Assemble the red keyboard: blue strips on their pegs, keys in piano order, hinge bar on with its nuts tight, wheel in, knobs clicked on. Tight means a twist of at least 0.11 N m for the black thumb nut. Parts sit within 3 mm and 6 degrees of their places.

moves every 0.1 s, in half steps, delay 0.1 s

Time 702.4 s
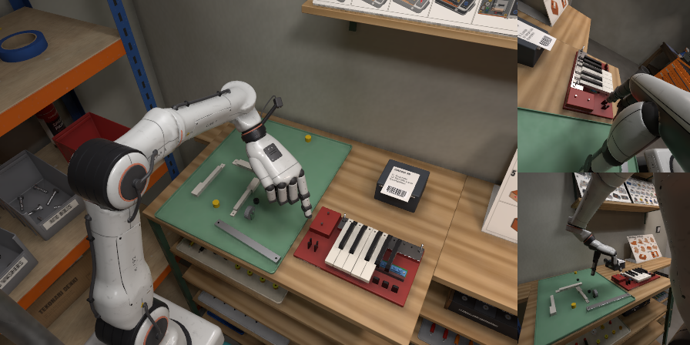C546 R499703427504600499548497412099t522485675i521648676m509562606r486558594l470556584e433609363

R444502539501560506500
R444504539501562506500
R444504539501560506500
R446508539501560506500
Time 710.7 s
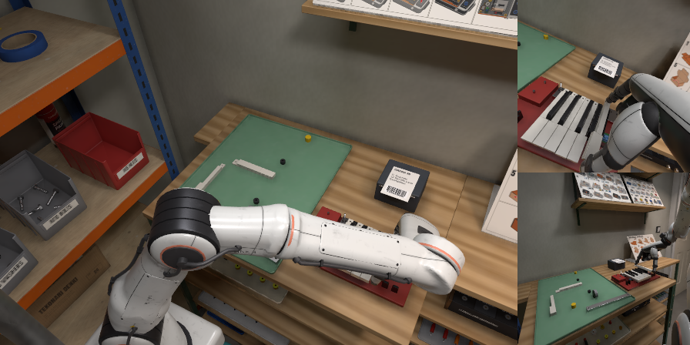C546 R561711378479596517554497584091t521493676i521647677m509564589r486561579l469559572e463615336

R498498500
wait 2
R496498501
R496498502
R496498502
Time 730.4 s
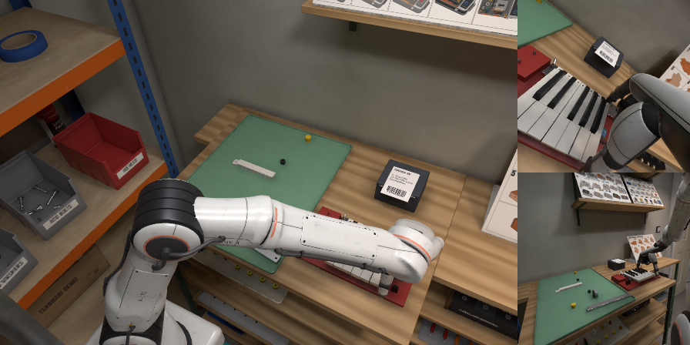C546 R566718376501600502554498584099t521485675i521648676m509562605r486557593l470556584e457612338

R476440521500496500500
R457440544500490500500
R442456564500482500500
R431474577500472500500
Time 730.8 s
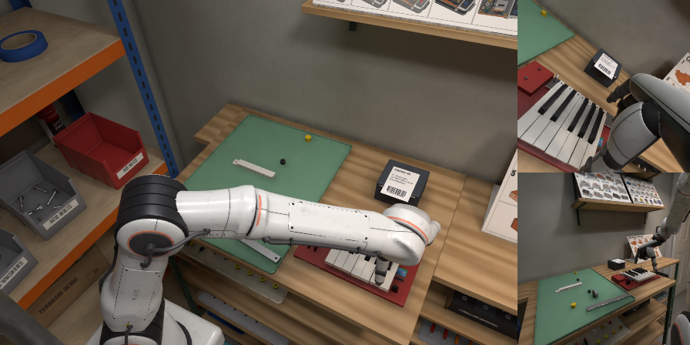C546 R560706383502600502549497587099t521485675i521648676m509562605r486557594l470556585e449609339

R429490579500464500500
R427496580500460502500
R427500580500460502500
R428500582500460502500
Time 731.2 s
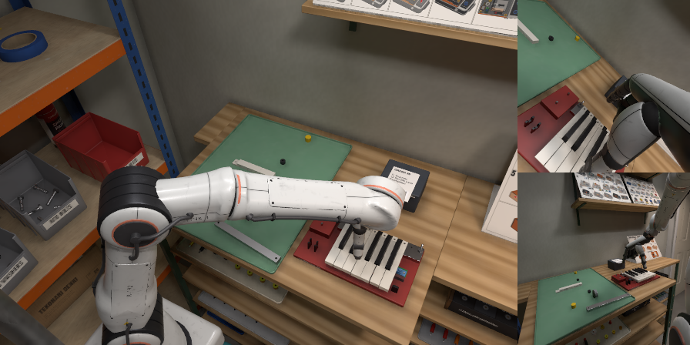C546 R543703403502600501521498598099t521485675i521648676m509562605r486557594l470556585e445608342

R428500582500458502500
R429500579502458502500
R429500579502460504500
R427500580501460504500
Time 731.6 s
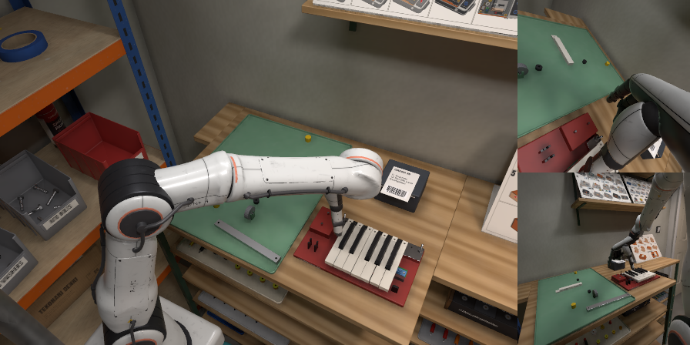C546 R527703421501600501489499599099t521485675i521648676m509562605r486557594l470556585e445608347

R427500580500460502500
R427500580502460502500
R427500580502458502500
R429500579502460502500
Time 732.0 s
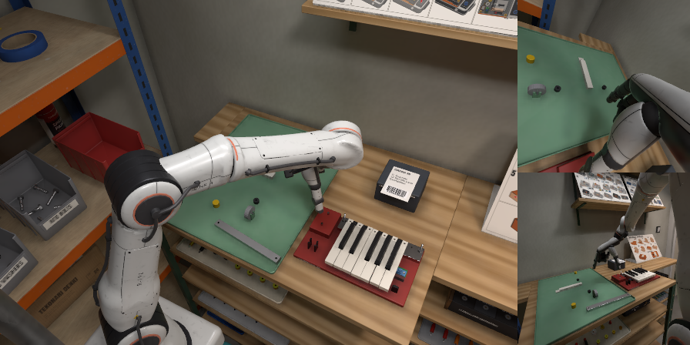C546 R513703436500600501463499593099t521485675i521648676m509562605r486557594l470556585e447610354

R429500579502460502500
R427500580502460502500
R427502580500460502500
R429504577500460502500
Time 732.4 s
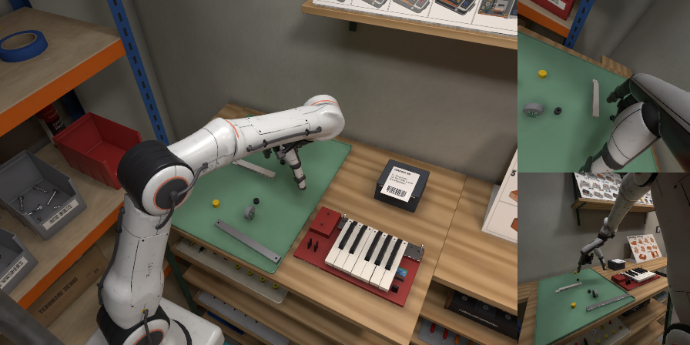C546 R496704456500600501433500574099t521485675i521648676m509562605r486557594l470556585e450614365

R431516577502462504500
R435530573502468504500
R447550559502478502500
R463566541502488500500
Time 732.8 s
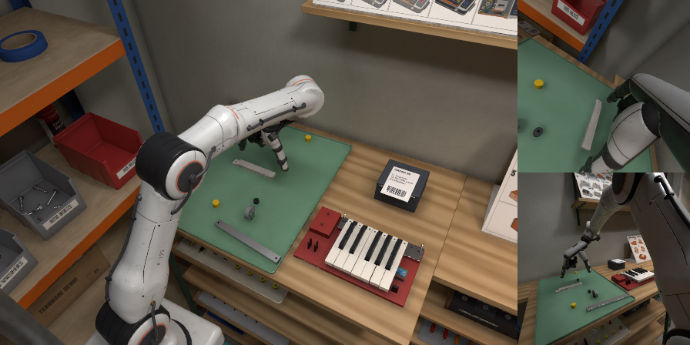C546 R483709471499600500418499557099t521485675i521648676m509562605r486557594l470556585e452622378

R480564521
R495546505502500502500
R501522496
R503508496
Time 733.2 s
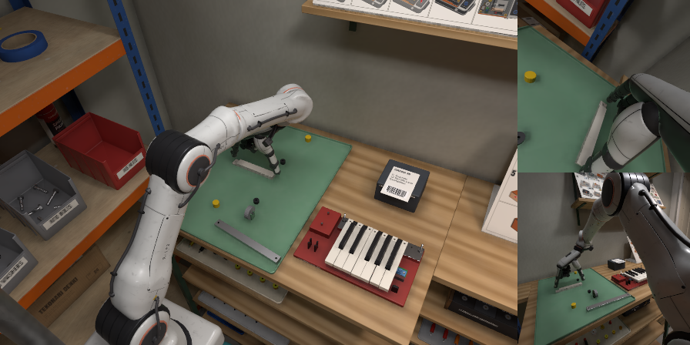C546 R479721475499600500415499553099t521485675i521648676m509562605r486557594l470556585e453625382

hold
hold
hold
hold
R501498496
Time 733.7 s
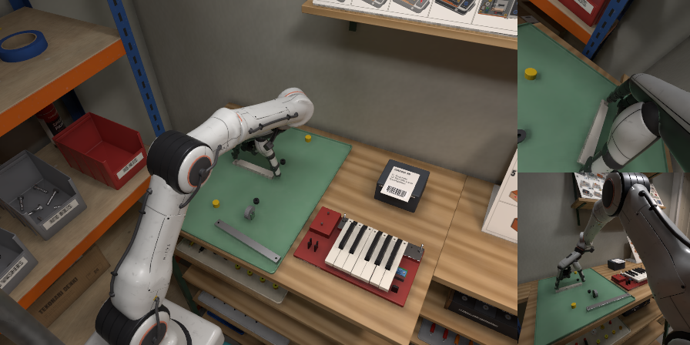C546 R479721475498600501416498554099t521485675i521648676m509562605r486557594l470556585e453625382

hold
hold
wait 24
R498510496
R497520494
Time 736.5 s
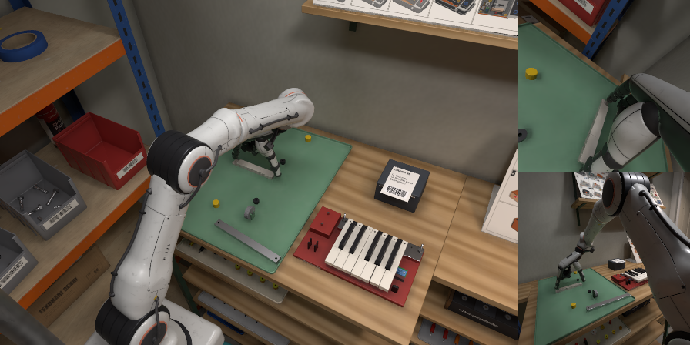C546 R480722475499600501416498554099t521485675i521648676m509562605r486557594l470556585e453625381

R497514494
R499502496
hold
hold
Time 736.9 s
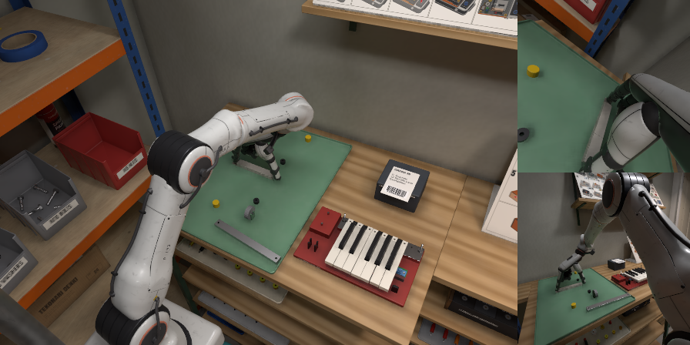C546 R479724474498600501416498554099t521485675i521648676m509562605r486557594l470556585e453625382

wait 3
Rt500508502i500491502
Rt500510503i500490503m500500499r500500499l500500499
Rt500507501i500494501m500500501r500500501l500499500
Rt500506501i500495501m500499500r500500499l500500499
Rt500510502i500491502m500500497r500501497l500501497
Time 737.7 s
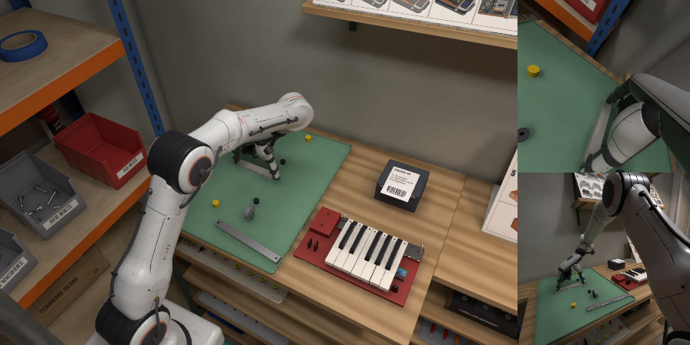C546 R479724474499600501416498554093t521488676i521644677m509562605r486557594l470555584e453625382

Rt500511503i500489503m500499495r500500496l501501496
Rr500500496l501501496
Rm500500495r500500496l501501496
Rm500500495r500500496
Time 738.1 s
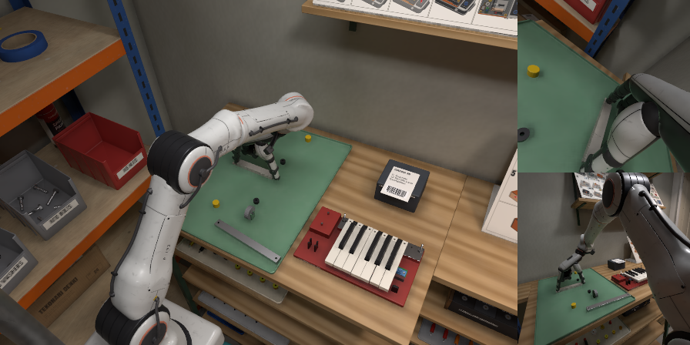C546 R479724474499600501416498554092t521489676i521643678m509561601r486557589l470556580e453625381

Rr500501496l501501497
Rm500500496r500501496l500501497
R500488498m500500496r500501496l500501497
R500464498
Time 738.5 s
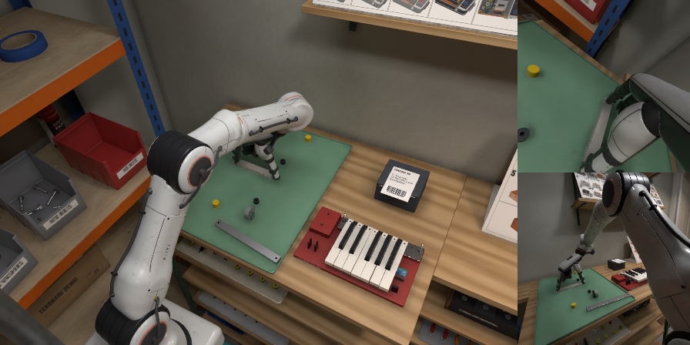C546 R479724474499600501416498554092t521489676i521643678m509562594r486558584l470558575e453625381

R507438491502502500500m500501496r499501497l500501497
R519420477502506500500
R537424457500512500500
R555444437498522500500t500510502m500502498r500502498
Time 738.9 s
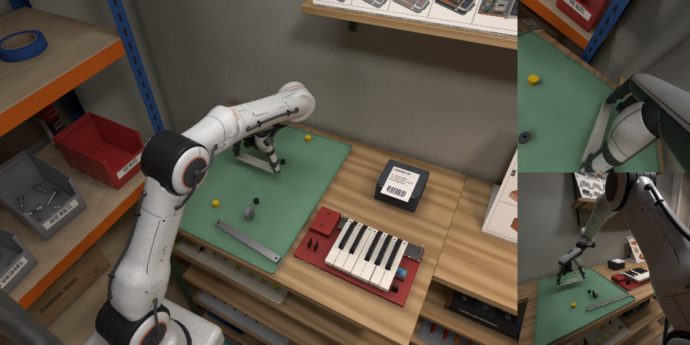C546 R482710471499600502418498557092t521489676i521643678m509562590r486559581l469559573e451620375

R567468425498530502500
R572482418498536502500
R572492418498538500500
R570498419500538498500
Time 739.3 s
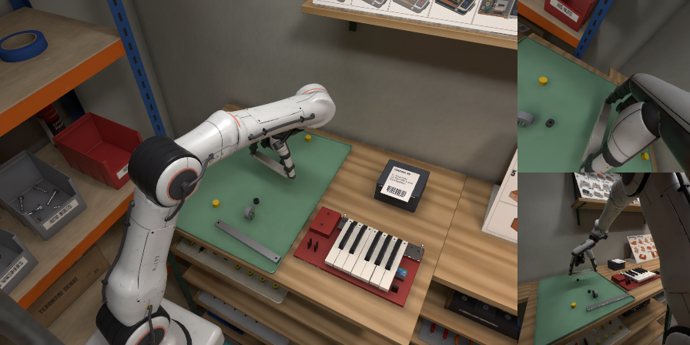C546 R499704452498600502436497577093t521489676i521643678m509564589r486560580l469559572e450614362

R572500418498538498500
R572498418498540500500
R572498418498540500500
R570498419500538498500
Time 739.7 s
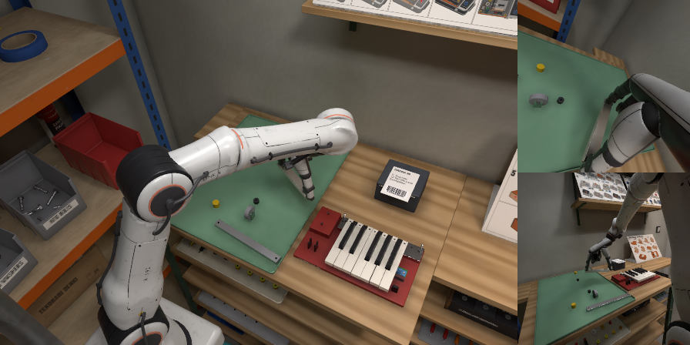C546 R515704434498600502463497593093t521489676i521643678m509564589r486560580l469559572e449611353

R572500418498538498500
R573498420498538498500
R573500420498538498500
R571500421498538498500
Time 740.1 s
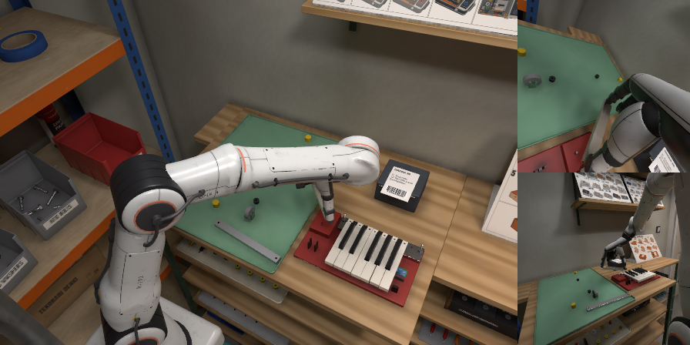C546 R530704419498600503488497599093t521489676i521643678m509564589r486560580l469559572e448609347

R572498418498538498500
R573498420498538498500
R573498420498540498500
R573498420498540496500
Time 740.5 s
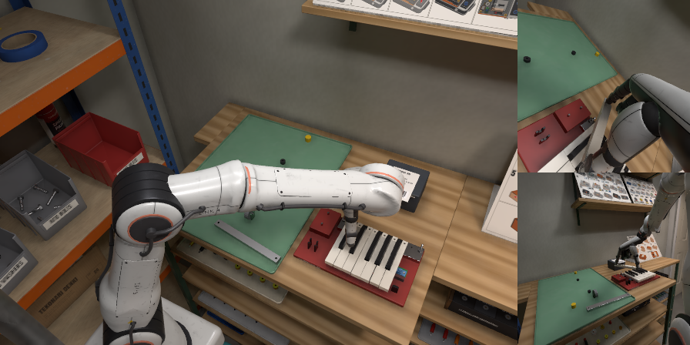C546 R546704401498600502518498598093t521489676i521643678m509564589r486560580l469559572e450610342

R571500421499538496500
R571506421500536498500
R569514423498528498500
R566524431498520498500
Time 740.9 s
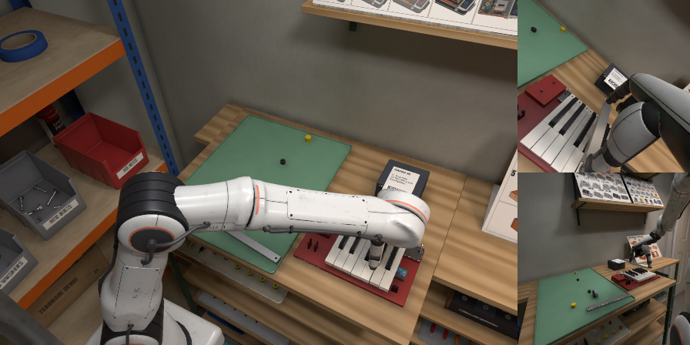C546 R562705383499600503545498589093t521489676i521643678m509564589r486560580l469559572e455611338

R548534448498512498500
R525538473
R509528493
R500512500498500496500
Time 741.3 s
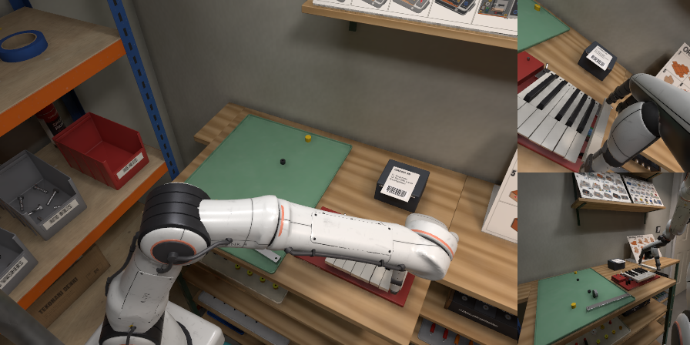C546 R571713374499600503552498585093t521489676i521643678m509564589r486560580l469559572e461614337

hold
hold
hold
hold
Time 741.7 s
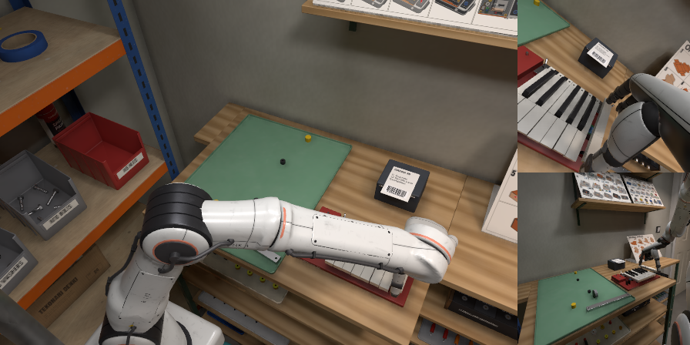C546 R571713374500600502552499585093t521489676i521643678m509564589r486560580l469559572e461614337

hold
R496498502
hold
hold
R498498500
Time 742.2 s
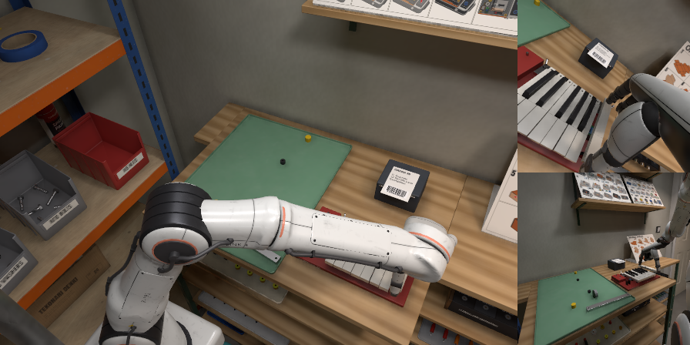C546 R571713374500600502552499585093t521489676i521643678m509564589r486560580l469559572e461614337

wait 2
R496502499
R494506497
R494508499
R496506501
R496506501
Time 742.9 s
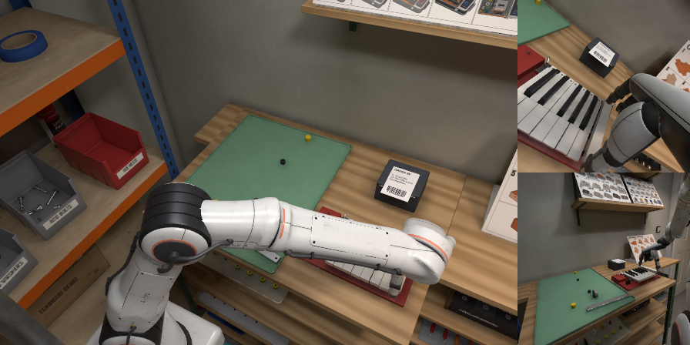C546 R570715374500600502552498585093t521489676i521643678m509564589r486560580l469559572e461614337

R496508501500502500500
R498506500
R498504500
R498504500
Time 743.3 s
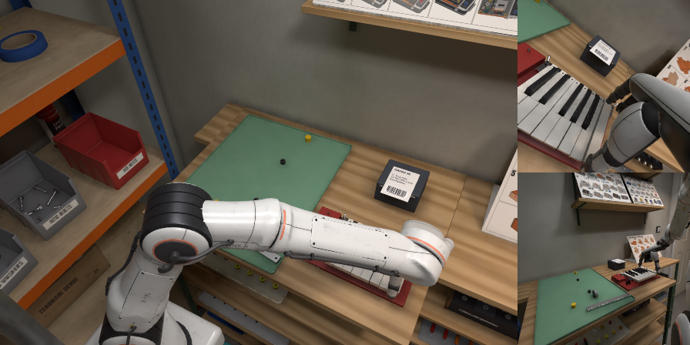C546 R570717374500600502553499585093t521489676i521643678m509564589r486560580l469559572e461614337

R498504500
R498506500
R498508500
hold
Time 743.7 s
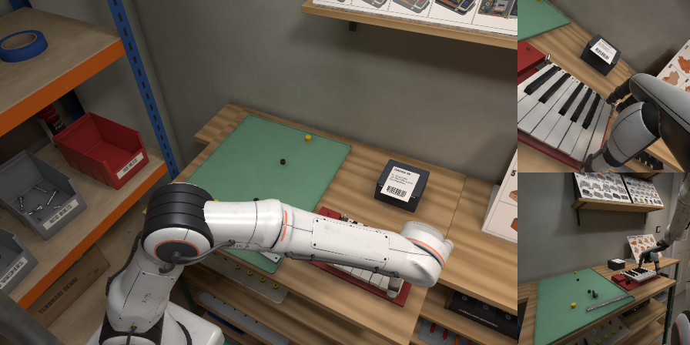C546 R570718374500600502553499585093t521489676i521643678m509564589r486560580l469559572e462614337

hold
Rt500507501i501492502
R498498500t500502501i500497501
Rt500499500i500501500
R498496498t500499500i500501500
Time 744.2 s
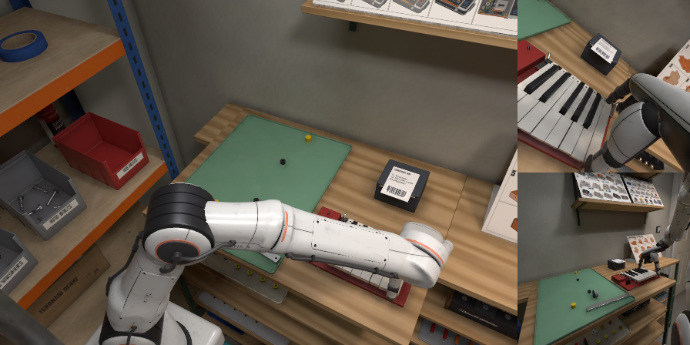C546 R570719374500600502553499585095t521487676i521644678m509564589r486560580l469559572e461614337

Rt500499500i500502500
R498492500t500498499i500502499
R496476501t500496499i500504499m500499503r500499502l500499502
R496458501t500498500i500504499m500499508r500496504
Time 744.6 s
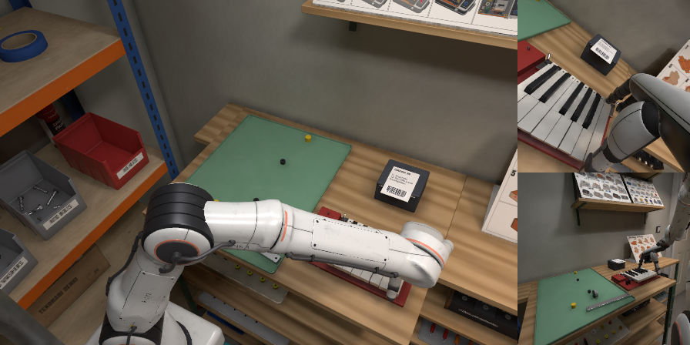C546 R570716374500600502553499585098t521485675i521644678m509564589r486560580l469559573e461614337

R498454500i500504499m500499508r500498508l501497507
R498462500m500500509r500499506l501498504
R498478500m500499508r500500505l501497505
R498492500m500499507r500500503l501498504
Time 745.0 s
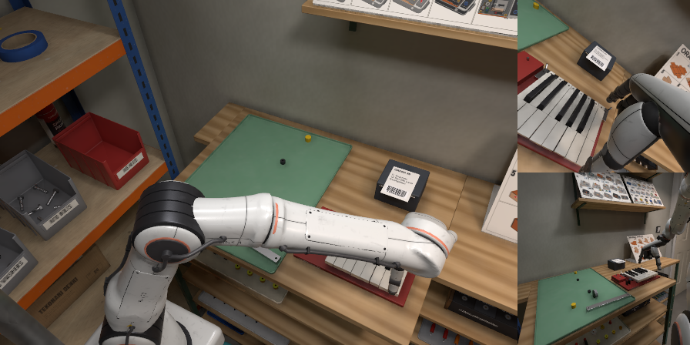C546 R570709374500600502553499585100t521484675i521648676m509562602r486557588l469555579e458613337

Rr500500503
Rt500500501m500500502r500500503l501500503
Rr500500503
Rr500500503l500501502
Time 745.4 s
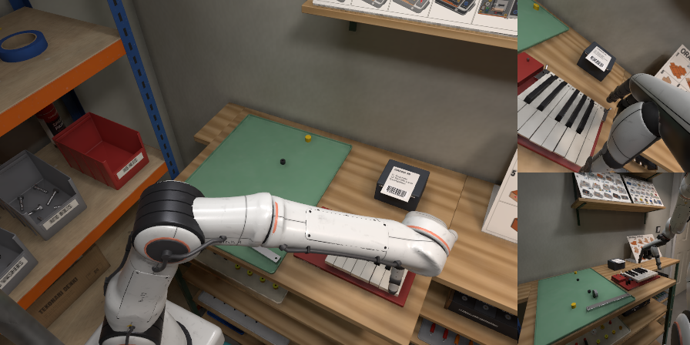C546 R570709374500600502553499585100t521483675i521648676m509562605r486557592l470555583e458613337

hold
Ri502500500m499500506
Ri506500500m498504529
Ri509501501m498534560
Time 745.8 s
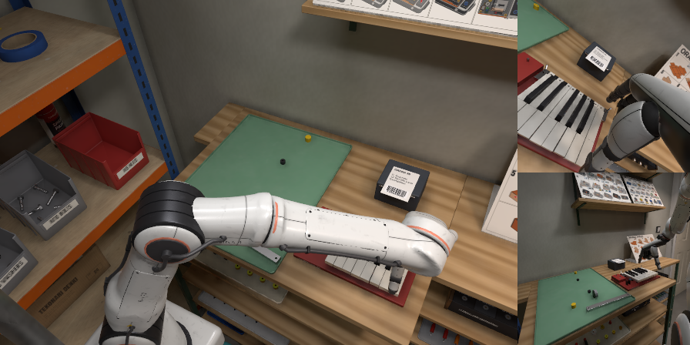C546 R570709374500600502553499585099t521484675i524648676m508561614r486557593l470555584e458613337

Ri509501500m500567562
Ri507501500m502580540
Rm502547515
Rm501525501
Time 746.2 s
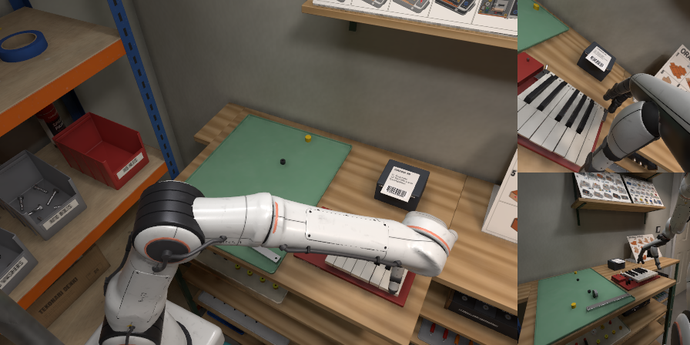C546 R570709374500600502553499585136t521485675i534649677m509640678r486557593l470555584e458613337

Rm500509499
Rm500507499
Rm500503500
hold
